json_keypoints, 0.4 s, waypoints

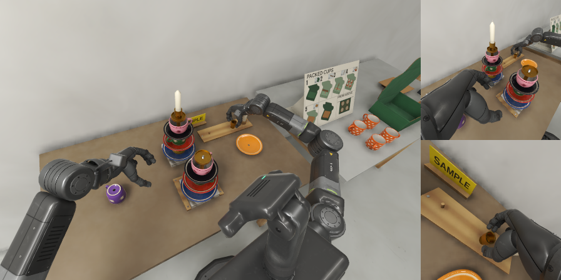R 667 -386 46, 0 0 -100, 100 -3 0, 40, tips 15 20 124, 24 74 125, 6 75 125, -10 40 66, -21 39 60. L 490 132 251, -29 -50 -82, -87 50 0, 60, tips 15 -9 124, 24 -84 126, 7 -84 125, -10 -41 66, -21 -39 59. Base. Camera 158 210 786, 48 -43 -76, -57 -81 10
{"right": {"points": [666.7, -386.5, 165.7, 636.5, -385.2, 45.7, 696.8, -387.2, 45.7], "thumb": [14.7, 19.5, 123.9], "index": [23.8, 74.4, 125.2], "middle": [6.5, 75.2, 124.8], "ring": [-9.8, 40.3, 66.0], "little": [-21.3, 39.3, 59.7]}, "left": {"points": [524.5, 191.7, 349.6, 455.4, 151.9, 251.5, 524.6, 112.0, 251.4], "thumb": [14.8, -9.2, 124.5], "index": [23.8, -84.3, 125.5], "middle": [6.5, -84.1, 125.3], "ring": [-9.7, -40.7, 66.0], "little": [-21.4, -38.9, 59.3]}, "base": [0.0, 0.0, 0.000]}

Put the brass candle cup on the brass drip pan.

{"right": {"points": [666.6, -386.4, 165.7, 646.2, -385.5, 45.7, 687.0, -386.8, 45.7], "thumb": [14.7, 30.7, 123.9], "index": [23.7, 63.1, 125.2], "middle": [6.5, 63.9, 124.8], "ring": [-9.9, 40.6, 65.8], "little": [-21.0, 39.3, 59.7]}, "left": {"points": [524.3, 191.9, 349.8, 455.1, 152.1, 251.6, 524.4, 112.2, 251.5], "thumb": [14.9, -8.6, 124.4], "index": [23.8, -83.7, 125.5], "middle": [6.5, -83.7, 125.3], "ring": [-9.8, -40.6, 66.1], "little": [-20.8, -38.2, 58.7]}, "base": [0.1, 0.2, 0.000]}
